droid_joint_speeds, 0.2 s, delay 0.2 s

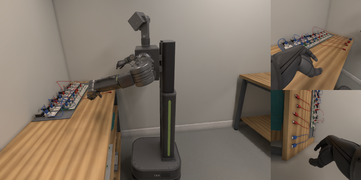R joints -49 38 61 133 68 -48 -58, 344 -497 138, 51 -52 -68, 78 61 12, 17, tips 13 19 104, 13 60 105, 5 36 62, -8 34 55, -18 33 50. L joints 40 94 -58 120 139 -39 -14, 381 257 129, -27 -64 -72, -92 39 0, 14, tips 12 -21 104, 13 -58 105, 5 -36 62, -8 -34 55, -18 -33 50. Torso joints 687. Base. Camera 78 1214 526, 5 -93 -36, -100 -3 -6

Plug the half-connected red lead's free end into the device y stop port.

[0.00, 0.00, 0.00, 0.00, 0.00, 0.00, 0.00, 0.80, 0.000, 0.000, 0.000, 0.000, 0.000, 0.000, 0.000, 0.000, 0.000, 0.000, 0.000, 0.000, 0.000, 0.000, 0.000, 0.00, 0.00, 0.00, 0.00, -0.01, 0.00, 0.01, 0.83, 0.000, 0.000, 0.000, 0.000, 0.000, 0.000, 0.000, 0.000, 0.000, 0.000, 0.000, 0.000, 0.000, 0.000, 0.000, 0.000, -0.017, 0.067, -0.46]
